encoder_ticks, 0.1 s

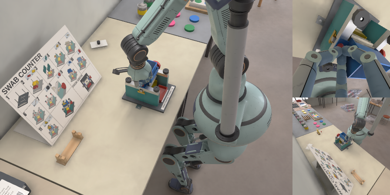R joints -35 5 129 -26 50 144, 271 124 136, 0 -29 -96, 0 -96 29, 0, tips 0 -6 146, 7 5 148, -7 5 148. Torso joints 207. Base. Camera -44 876 1013, 23 -60 -77, -92 -39 2
1653,2102,3517,1753,2622,3681,0,0,-6,146,7,5,148,-7,5,148,207,0,0,2048

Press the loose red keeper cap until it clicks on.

1655,2103,3518,1755,2617,3678,0,0,-1,144,-3,-2,142,4,-2,142,207,0,0,2048
